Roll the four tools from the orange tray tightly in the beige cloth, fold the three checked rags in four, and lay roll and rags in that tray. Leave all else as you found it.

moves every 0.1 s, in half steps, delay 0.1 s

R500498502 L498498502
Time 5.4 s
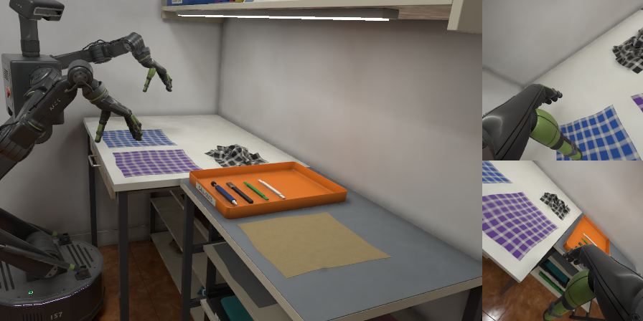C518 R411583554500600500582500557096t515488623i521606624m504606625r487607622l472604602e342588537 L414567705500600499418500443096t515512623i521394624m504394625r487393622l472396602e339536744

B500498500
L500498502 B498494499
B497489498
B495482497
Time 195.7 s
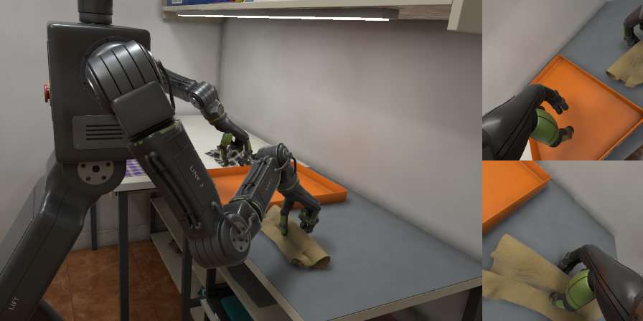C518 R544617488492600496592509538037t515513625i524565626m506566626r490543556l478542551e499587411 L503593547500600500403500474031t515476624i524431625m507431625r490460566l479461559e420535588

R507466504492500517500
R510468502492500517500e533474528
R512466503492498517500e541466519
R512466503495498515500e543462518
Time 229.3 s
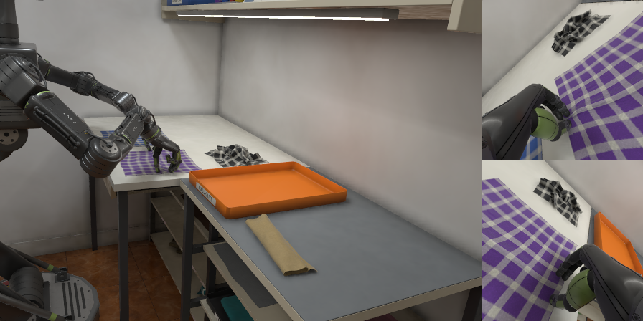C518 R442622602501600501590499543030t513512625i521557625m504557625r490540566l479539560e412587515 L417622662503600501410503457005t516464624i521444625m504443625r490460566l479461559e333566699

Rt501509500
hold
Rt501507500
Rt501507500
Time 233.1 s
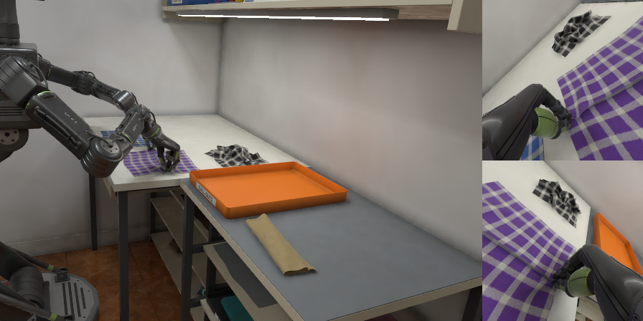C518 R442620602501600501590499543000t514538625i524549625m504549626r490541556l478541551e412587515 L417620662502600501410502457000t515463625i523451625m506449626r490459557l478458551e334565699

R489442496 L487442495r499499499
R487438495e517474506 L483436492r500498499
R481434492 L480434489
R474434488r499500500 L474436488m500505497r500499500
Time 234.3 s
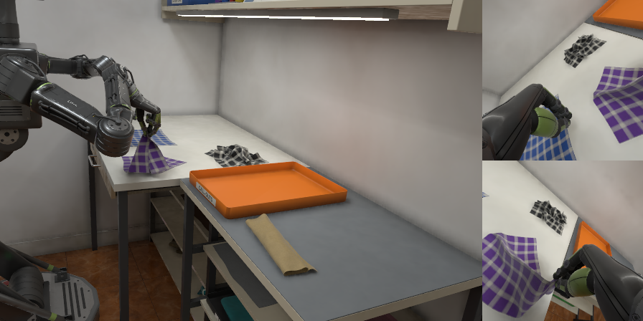C518 R424587593502600501590498543000t513539625i524549625m504549626r490543556l478542551e422570515 L398587653502600501410503457000t515459624i524451625m506451625r490458559l479459553e330550704

R485496495 L485494493
R493498496
Ll501500501
Lm500501499r500500501
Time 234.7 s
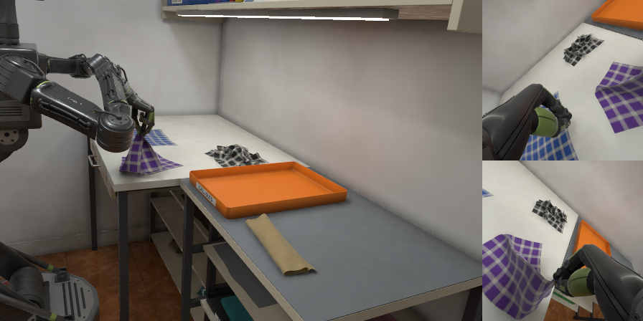C518 R421587592502600500590498543000t513539625i524549625m504549626r490543556l478542551e422568514 L395587652502600501410502457000t515459624i523452625m506451625r490458560l478460554e330550704

Lt500497498
Li501499500
hold
Lt500496499
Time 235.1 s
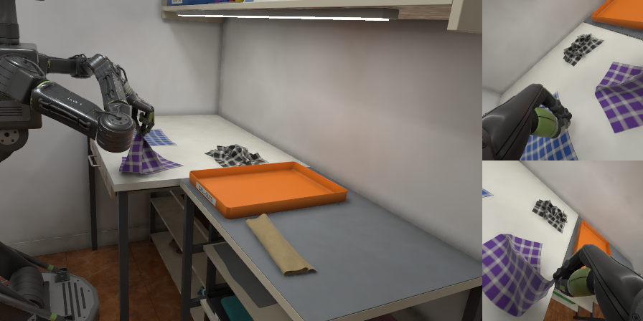C518 R421587592501600500590499543000t513539625i524549625m504549626r490543556l478542551e422568514 L395587652502600501410502457000t515460624i523452625m506451624r490458561l479460555e330550704

hold
hold
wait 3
L505502495500504500500t500497499i501494502
L512506490500510500500t500504500i502491502m501493501r500501501l500500501
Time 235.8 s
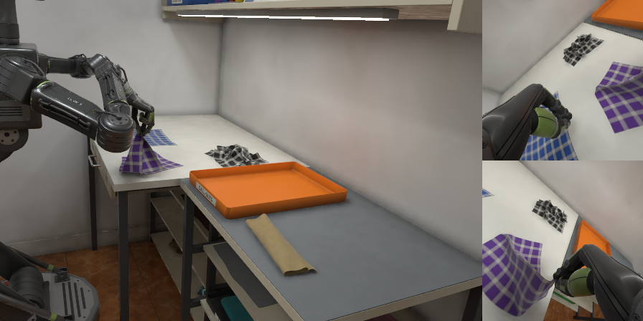C518 R421587592501600500590499543000t513539625i524549625m504549626r490543556l478542551e422568514 L395587652502600501410502457000t515460624i524452625m506451624r490458561l479460555e330550704

L525512487500518500500t499514501i503481502m501482502r500500502l500500502
L536518483500524500500t499521501i501480501m500479501r500500502
L542522478500530500500t500516500i500483499m500484500r500500502l500500502
L544522477500532500500i499489498m500492499r500500502l500500502
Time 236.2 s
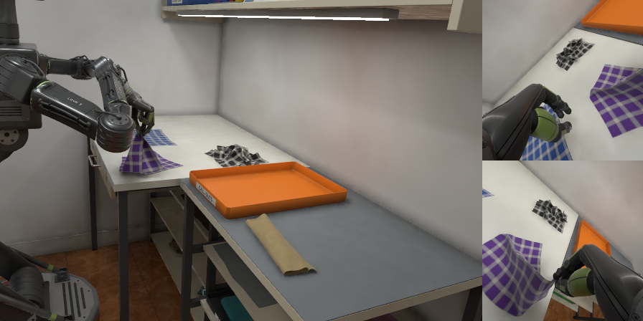C518 R421587592501600500590499543000t513539625i524549625m504549626r490543556l478542551e422568514 L402590649502600501404502471026t514474625i526434627m506433626r490458563l478460557e333552703

L544522477498532498500i499496499r500500502
R498498500 L544524477498532498500i499499499r500500502
L545524479500532500500t501500500m500499500r500501501l501500501
L545524479500532500500r500501501
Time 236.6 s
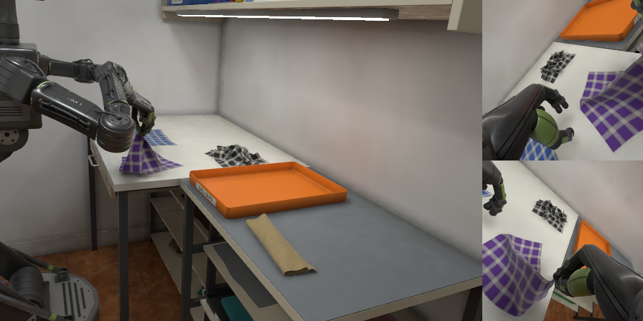C518 R421587592501600500590499543000t513539625i524549625m504549626r490543556l478542551e422568514 L412596644502600500400502495037t515479624i524427626m507428625r490459565l478460559e337555700

L543526479500530498500l501501501
L542528478500528498500
L537534481498524500500
L532542484498520500500e520516484
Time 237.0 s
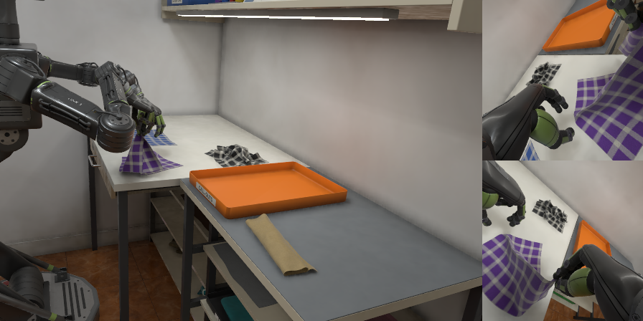C518 R421587592501600500590499543000t513539625i524549625m504549626r490543556l478542551e422568514 L421601640502600500401502515037t515479624i524428625m507428625r490460566l479461560e341557698

L525546487500516498500e517514485
L521540488500514498500
L516530491500510500500
L510520494500506500500
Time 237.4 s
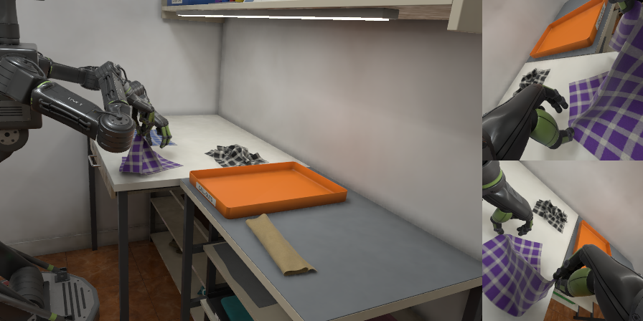C518 R421587592501600500590499543000t513539625i524549625m504549626r490543556l478542551e422568514 L428611637502600500404502529037t515479624i524428625m507428625r490460566l479461560e346561694

L503510497
hold
hold
hold
hold
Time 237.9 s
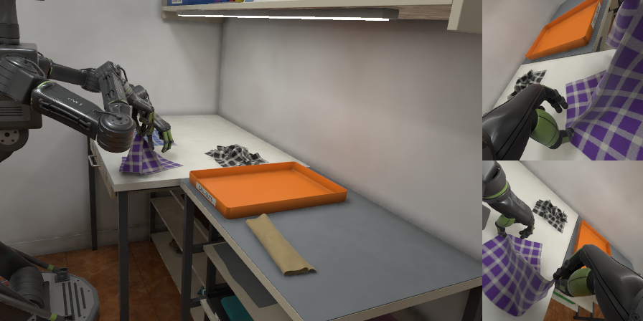C518 R421587592501600500590499543000t513539625i524549625m504549626r490543556l478542551e422568514 L429613636502600499405502530037t515479624i524428625m507428625r490460566l479461560e346562693

Lt498513500i498503500m498504501
hold
Lt498512500i498503500
Li499503501m498504501
Li499503500m499504501
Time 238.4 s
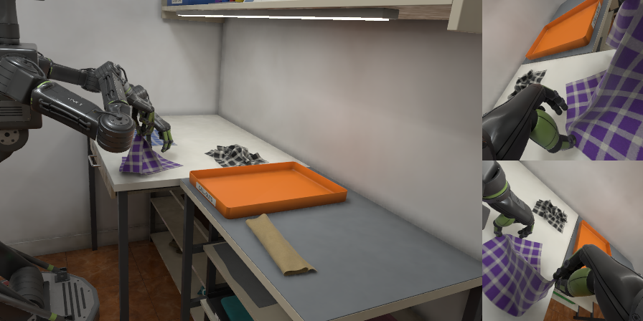C518 R421587592501600500590499543000t513539625i524549625m504549626r490543556l478542551e422568514 L429613636502600499405502530046t513492624i522431625m505431626r490460566l479461560e346562693

Li500503500
Li500503500m500505500
Li500503500m500505499
Li500503500m500506499
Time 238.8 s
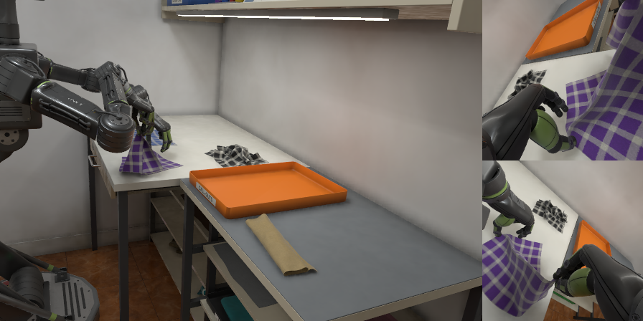C518 R421587592501600500590499543000t513539625i524549625m504549626r490543556l478542551e422568514 L429613636502600499405502530043t513493624i522434626m504437627r490460566l479461560e346562693

Li500503500m500505499
Li500503500
Li500503500
Li499503500
L498506500i499503500
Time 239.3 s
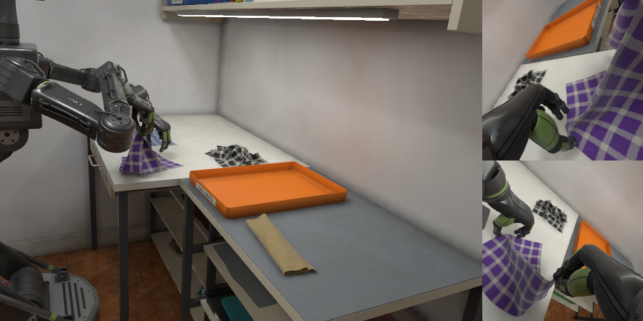C518 R421587592501600500590499543000t513539625i524549625m504549626r490543556l478542551e422568514 L429613637502600499405502530037t513493624i522439626m504442626r490460566l479461560e346562693

L497516497i499504500
L497526497
L497532497
L497530497
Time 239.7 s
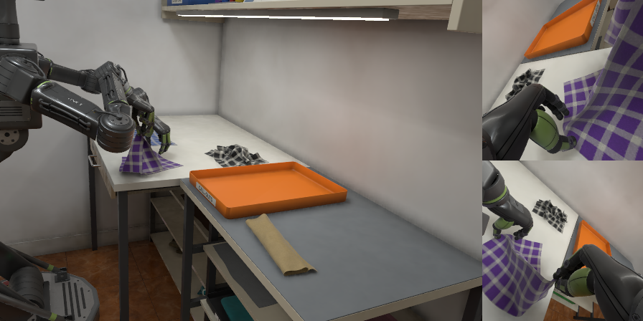C518 R421587592501600500590499543000t513539625i524549625m504549626r490543556l478542551e422568514 L429617636502600499405502530036t513493624i521442626m504443626r490460566l479461560e346563693

L498520498
L498512498
L498508500
hold
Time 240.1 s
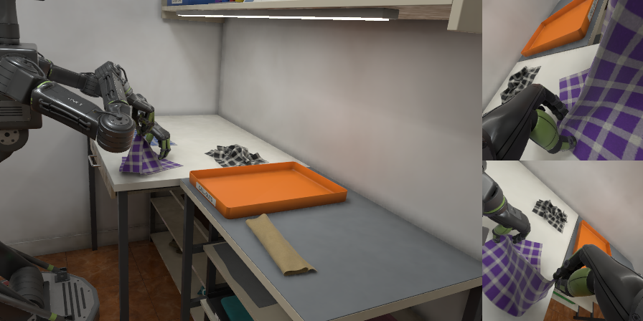C518 R421587592501600500590499543000t513539625i524549625m504549626r490543556l478542551e422568514 L429622636502600499405502530035t513493624i520444626m504443625r490460566l479461560e346566692

L498506502500500500500
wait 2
Lt502487500
Lt501488501
hold
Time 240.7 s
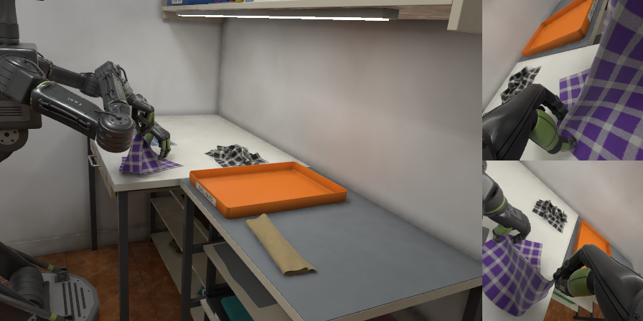C518 R421587592501600500590499543000t513539625i524549625m504549626r490543556l478542551e422568514 L429622636502600499405502530034t513493624i520444625m504443625r490460566l479461560e346566692

Lt501490501
Lt502489500
Lt502488500
Lt503487500
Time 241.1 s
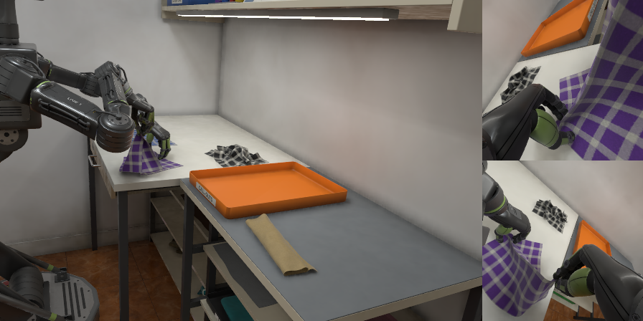C518 R421587592501600500590499543000t513539625i524549625m504549626r490543556l478542551e422568514 L429622636502600500405502530024t513482625i521443626m504443626r490460566l479461560e346566692

Lt503488499
Lt502491499
L496508499
hold
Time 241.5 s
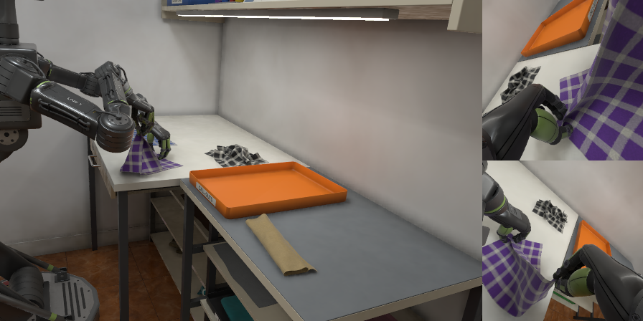C518 R421587592501600500590499543000t513539625i524549625m504549626r490543556l478542551e422568514 L429622636502600500405502530013t515471625i521443626m504443626r490460566l479461560e346566692

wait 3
Lt500494500i503504500m503505500
Li503505500
Li503506500m502505500
Lt500494500i501506499m500505500
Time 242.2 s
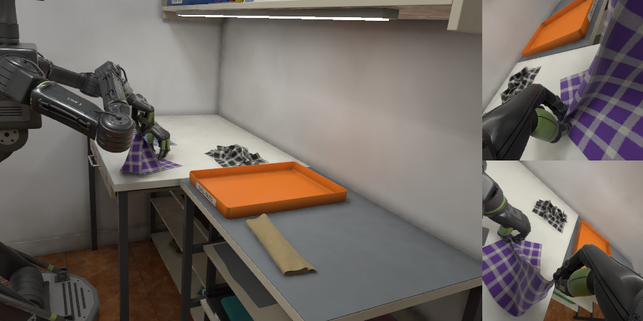C518 R421587592501600500590499543000t513539625i524549625m504549626r490543556l478542551e422568514 L429622636502600499405502530006t515467625i523446626m506446626r490460566l479461560e346566692

Lt501494500i500506499m500506500
hold
Lt501494498m500503498
Lt502485495i498506497m499507496r500500498l500500498
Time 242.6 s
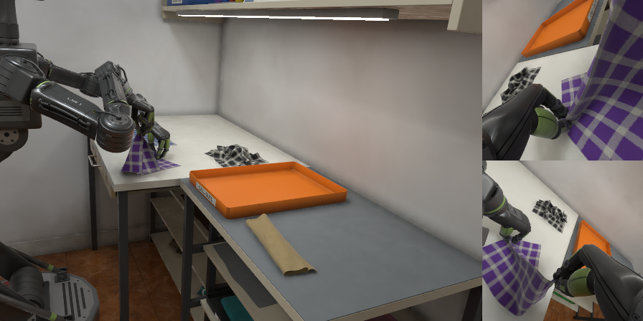C518 R421587592501600500590499543000t513539625i524549625m504549626r490543556l478542551e422568514 L429621636502600499405502530000t515465626i524452625m507451626r490460566l479461560e346566692

Lt502479492i497509496m499510494r500500497
Lt502478492l501500497
Lr500500497l501499497
Lr500500497
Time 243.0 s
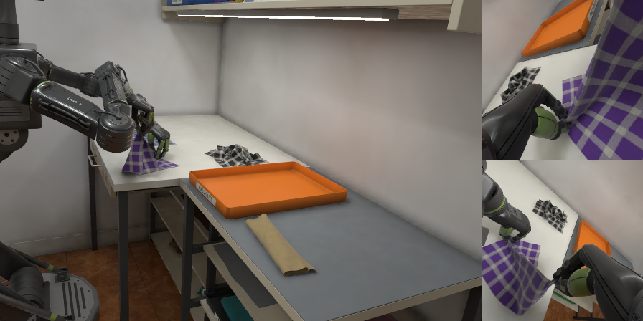C518 R421587592501600500590499543000t513539625i524549625m504549626r490543556l478542551e422568514 L429622636502600499405502530000t515464625i525454624m508451626r490460563l479461557e346566692

Ll500500498
Lr500500497l500500498
Ll500500498
Lr500499497l500499498
Ll500499498
L498506502r500499498l500499498
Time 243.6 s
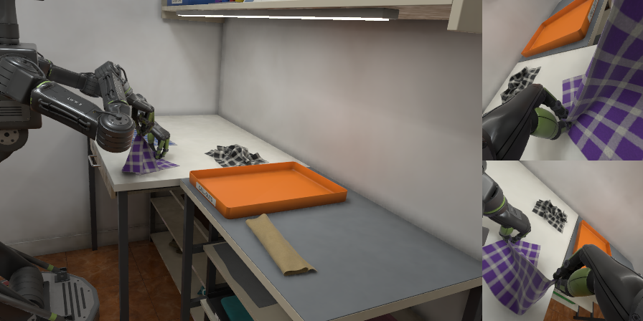C518 R421587592501600500590499543000t513539625i524549625m504549626r490543556l478542551e422568514 L429622636502600499405502530000t515464625i525454624m508451626r490459558l479460552e346566692

L495502503m497510495
L495496503500498500500r499499499l500499499
L495486505500496500500
L495476505500496500500r499499499
L495470503500496500500r500499499
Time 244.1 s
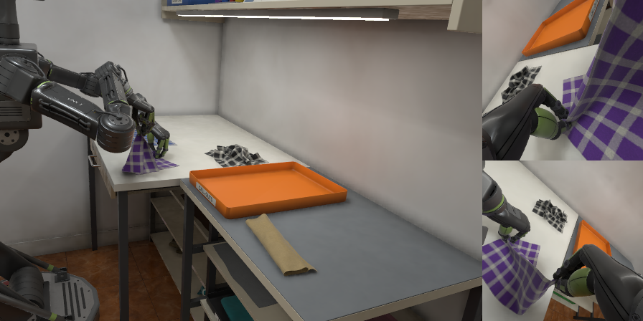C518 R421587592501600500590499543000t513539625i524549625m504549626r490543556l478542551e422568514 L428620636502600499404502529000t515464625i525454624m508451626r490458557l478459551e345565693

L493472503500494500500
L493478503
L495484503500498500500
L498490502500498500500
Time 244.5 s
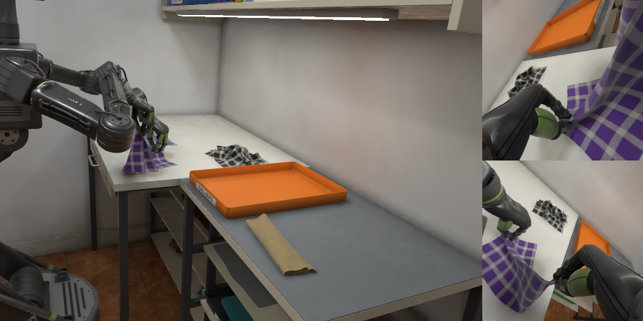C518 R421587592501600500590499543000t513539625i524549625m504549626r490543556l478542551e422568514 L427616637502600499403502526000t515464625i525454624m508451626r490457556l478458551e345564693

hold
hold
hold
L495492503500498500500
L490486506500494500500
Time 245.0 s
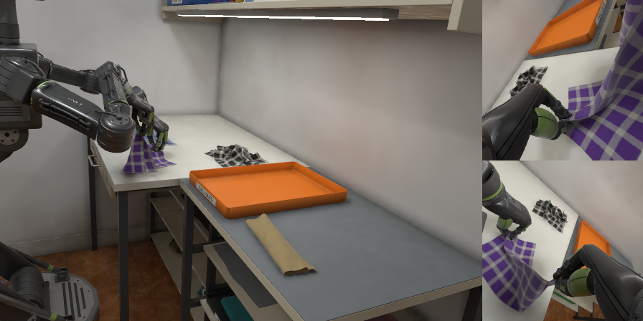C518 R421587592501600500590499543000t513539625i524549625m504549626r490543556l478542551e422568514 L427615637502600499403502525000t515464625i525454624m508451626r490457556l478458551e345563694

L483476511500486498500
L477468513500482500500
L470460518500478500500
L467458519500476500500e482478517
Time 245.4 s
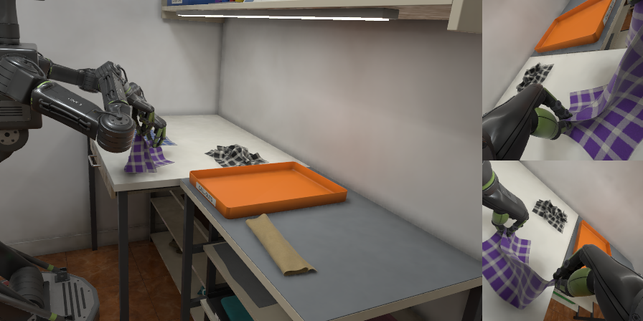C518 R421587592501600500590499543000t513539625i524549625m504549626r490543556l478542551e422568514 L424610639502600499401502517000t515464625i525454624m508451626r490457556l478458551e342562696

L465458519500474500500
L464460517500474500500
L460464516502474500500
L456468513502474500500
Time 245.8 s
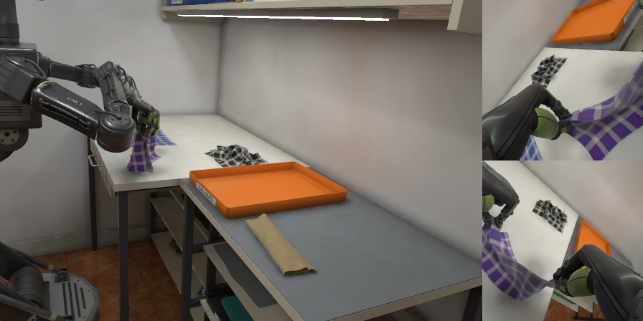C518 R421587592501600500590499543000t513539625i524549625m504549626r490543556l478542551e422568514 L417602643503600500400503498000t515465625i525454624m508451626r490457556l478458551e338558699

L454472513500474500500
L453474510500474502500
L452474512500474502500
L453474510500474500500
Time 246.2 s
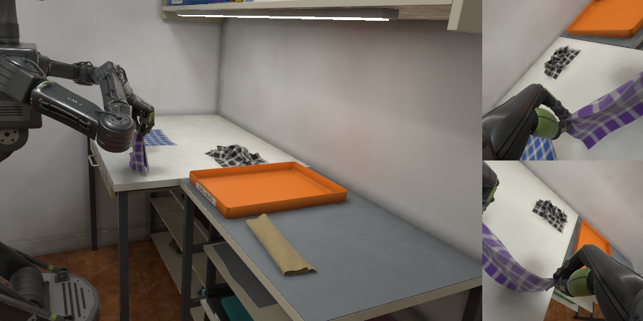C518 R421587592501600500590499543000t513539625i524549625m504549626r490543556l478542551e422568514 L406595647502600500403502476000t515465625i525454624m508451626r490457556l478458551e334556702

L455476511500476500500
L461478510502480502500
L472484506502484502500
L481490504502490500500
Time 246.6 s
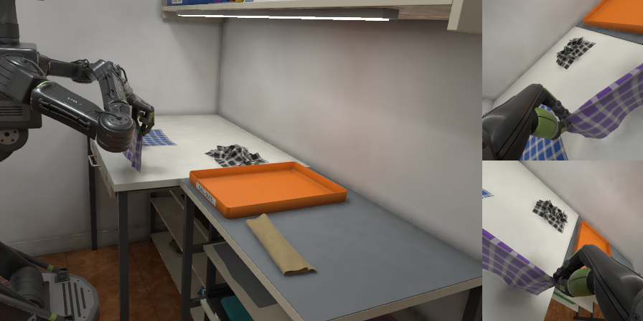C518 R421587592501600501590499543000t514539625i524549625m504549626r490543556l478542551e422568514 L398591649502600501408502462000t515464625i525454624m508451626r490457556l478458551e332554702

L489494504500496500500
hold
hold
hold
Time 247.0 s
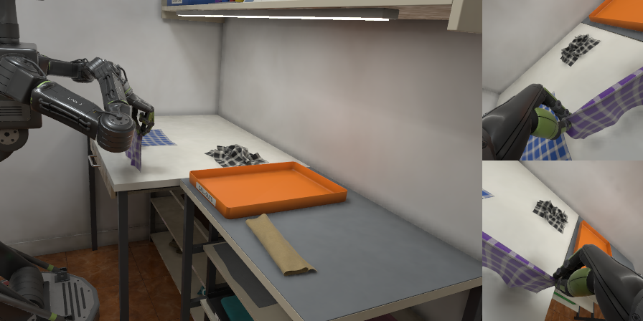C518 R421587592501600501590499543000t514539625i524549625m504549626r490543556l478542551e422568515 L396589649503600501410503457000t515465625i525454624m508451626r490457556l478458551e332554703

hold
hold
hold
hold
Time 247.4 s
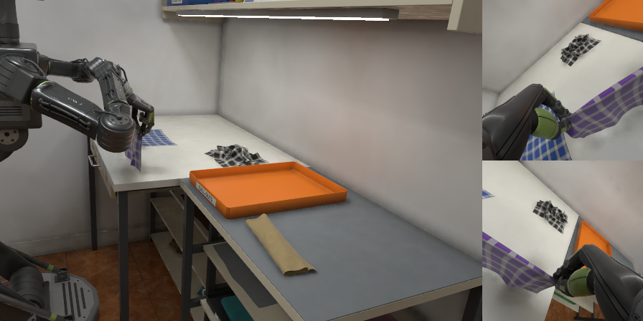C518 R421587592501600501590499543000t514539625i524549625m504549626r490543556l478542551e422568515 L396589649502600501410502457000t515465625i525454624m508451626r490457556l478458551e332554703

hold
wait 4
R506502499498500502500 L505502505500500502500e500490502
R514504503497500505500e503486495 L513506507499500506500e505494503
R523510507496500507500e506478493 L522512511498500510500
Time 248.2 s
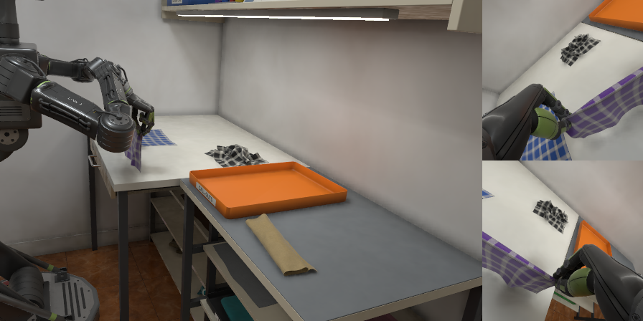C518 R421587593501600500590499543000t514539625i524549625m504549626r490543556l478542551e422568515 L396590649502600500410502457000t515465625i525454624m508451626r490457556l478458551e332553703

R532514511496502511500e504486499 L532516513496500511500
R536520514493502513500e505494507 L535522516493502513500
R536524514493500515500 L535524518493502515500
R536528514492500517500 L533526517492500517500
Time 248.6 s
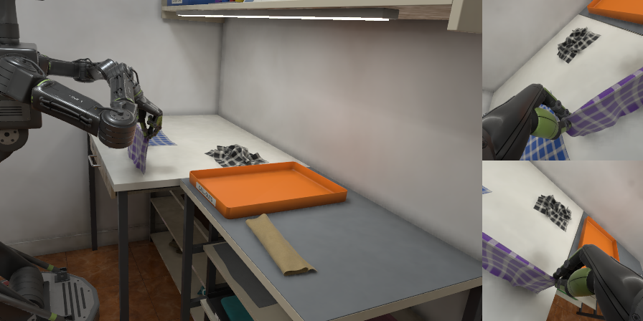C518 R427590596493600497590508542000t514539625i524549625m504549626r490543556l478542551e423565515 L402593651494600497410493457000t515465625i525454624m508451626r490457556l478458551e335554702

R536530514492500517500 L533528515492500517500
R536530512490500516500 L533530517492502517500
R536530512490500516500t503522492 L533530517492502517500
R536530514492500517500 L533530517492500517500
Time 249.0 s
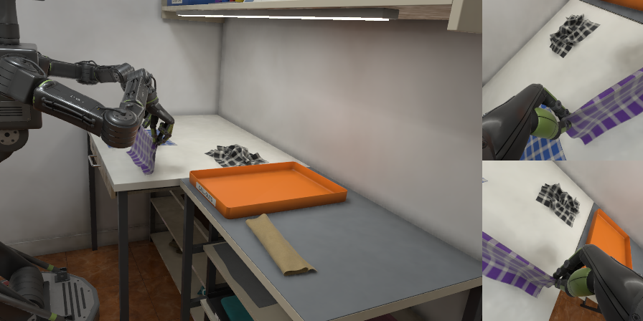C518 R434597599480598491588522542000t514539625i524549625m504549626r490543556l478542551e424566519 L409599654481598491412479458000t515464625i525454624m508451626r490457556l478458551e339555699

R536532514492500517500 L531530517492500519500
R536532512492500519500 L531532517492500519500
R535534510490500518500 L531532517492500519500
R535534510490500516500 L530532515492502517500
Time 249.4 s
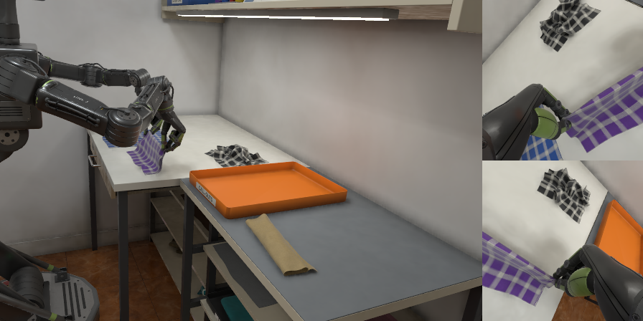C518 R441604603467593485584536540000t514539625i524549625m504549626r490543556l478542551e424567525 L416605658468594485416465459000t515464625i525454624m508451626r490457556l478458551e345557695

R534534512490502516500 L527532516492502517500
R532534511492502519500 L527534516492500519500
R531534509492500517500 L527534516492500517500
R529532506493500515500 L524530513493500515500
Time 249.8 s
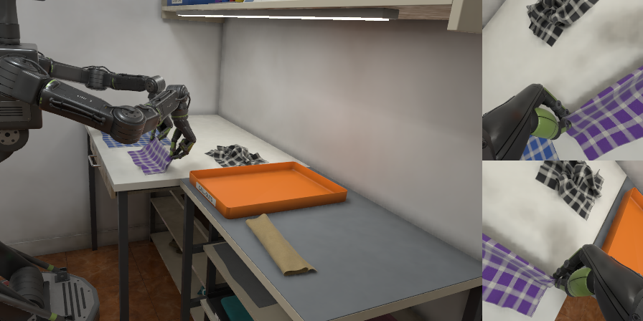C518 R448611606455587479579550537000t514539625i524549625m504550626r490543556l478542551e424567535 L422612660456587479421451462000t515464625i525454624m508451626r490457556l478458551e352559690

R525528506494500511500 L520526512494500511500
R522524505494500507500 L516522512496502507500
R518520504497500505500 L514518511499502506500
R514516501497500503500 L510512510499500504500
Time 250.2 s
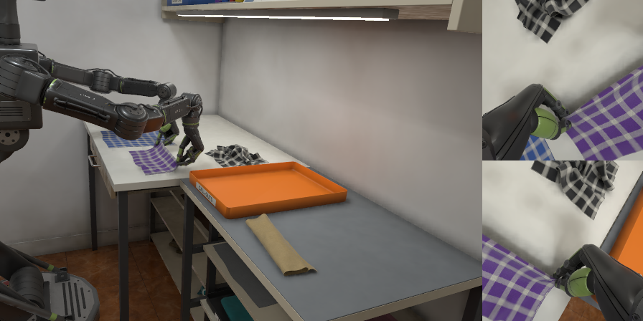C518 R453618609447581475573559535000t514539625i524549625m504550626r490543556l478542551e423566545 L427618662447581475427442465000t515464625i525454624m508451626r490457556l478458551e359561682

R511510498498500502500 L505508507500500502500
R505504497 L501504504
hold
hold
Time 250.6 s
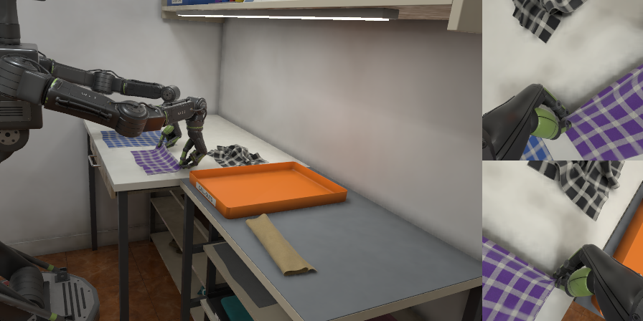C518 R455620609445580474572560534000t514539625i524549625m504550626r490543556l478542551e423566548 L428620663446580474428440465000t515464625i525454624m508451626r490457556l478458551e361561681

Rt503521492 Li496507497
R501496496t502513495i498499499m501497497r500499502l500499501 L499498506t501486495i498499500m498502497r500501502l500500501
R503496497t502496498i500511501m502511499r500498506l501499503 L501496506t501502499i501488502m499489500r500501503l500501503
R503494497t501484500i500519501m502517500l501497506 L501494504t500512500i500482501m500481501r500502508l501503506
R505492497500500498500t500482499i501520499m501516499l501498507 L503492505501500496500t500516500i500477500m499478500r500501505l501502507
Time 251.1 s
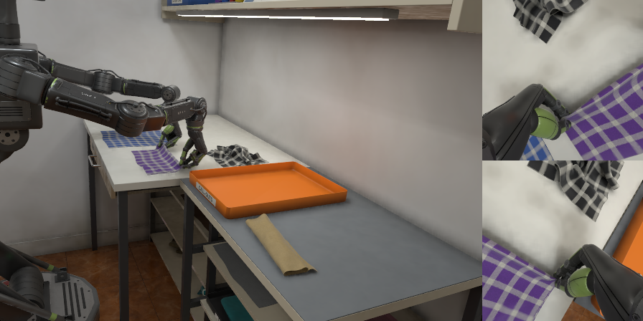C518 R455620609445580474572560534001t515539624i524554626m506555625r490541559l478541553e423566548 L428619664446580475428440465001t515463624i524449626m507446625r490459558l478459553e361561680

R504488501503500495500i499515499m500514500r500500502 L505492503501500494500t500513500i500483499m499486500
R503488503504500491500t500494500i499507499r500500502 L507490504504500491500t500505500i500490499r500500502
R505488503504500489500t500499500i499502500m500504501 L507488504505500487500t500501500r500500502
R508486502507500485500r500500502 L509484504508502483500r500500502l500500501e491488514
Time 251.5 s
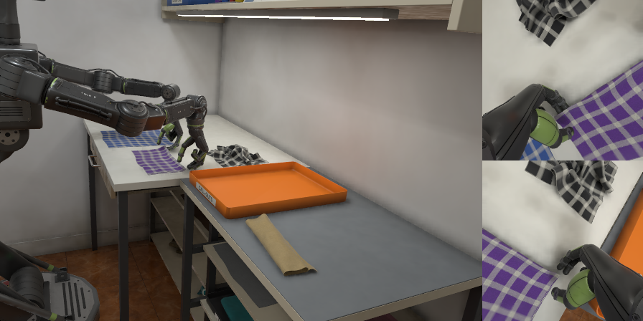C518 R457618610449583476575556535035t515522624i523572625m506571625r490541563l479539559e423565546 L430618665450583476425445464035t515478624i524429626m506428625r490460564l479461559e360560682

R507482504510500482500r500500502 L511482504508502481500r500500502
R507478504511500476500 L513478505511500478500
R507474504512498474500r500500502 L511474504512500474500
R502472502514494474500 L505472503512506472500
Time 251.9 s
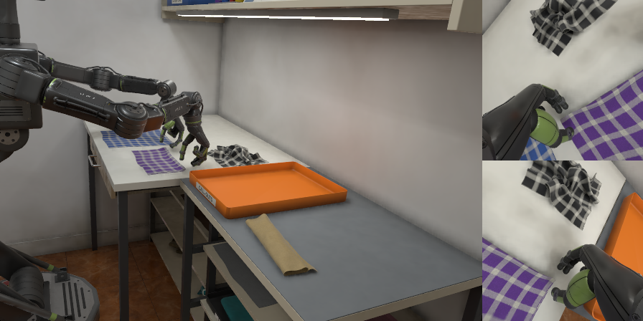C518 R460615611463591482582541539034t515522624i523572626m506572626r490541565l479539559e424566539 L433614666463591483418459461035t515478625i524428625m506428625r490460566l478461560e356558687

R494472501516488475500e503500456 L500472500510512472500
R486472499516484475500 L495472495508516471500
R482472498516480475500 L493472492508518471500
R480474498516478475500 L491472492508520471500
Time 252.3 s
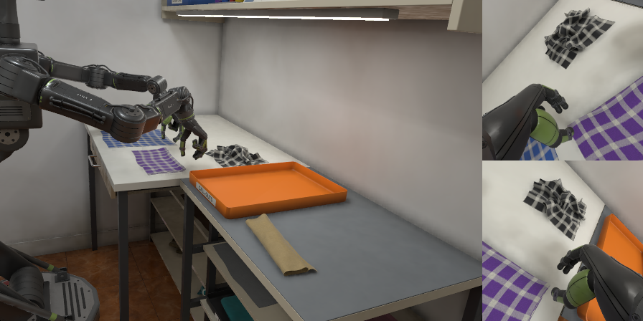C518 R459609611482598491584520550034t515522624i523572626m506571626r490541566l479539559e424567529 L434609666482598493408481467035t515478625i524428625m506428625r490460566l478461560e348558693

R480474496513480476500 L491472492508520473500
R484478497512484480500 L491478494507516479500
R488484497509488486500 L493484494505512485500
R494490499
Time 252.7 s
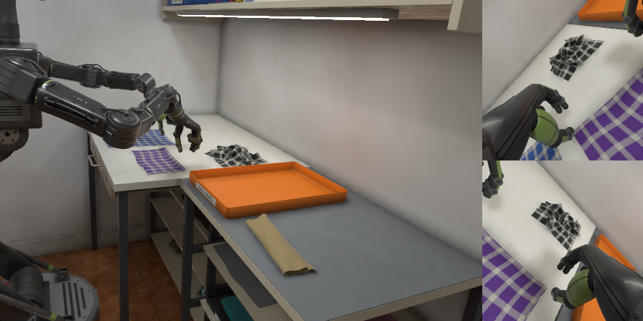C518 R457605611498600499579502561034t515522624i523572626m506571626r490541566l479539559e423568522 L434604665498600499403498478035t515478625i524428625m506428625r490460566l478461560e342558697

L498496498501502496500
hold
hold
R490498500500494500500 L498498498500504502500
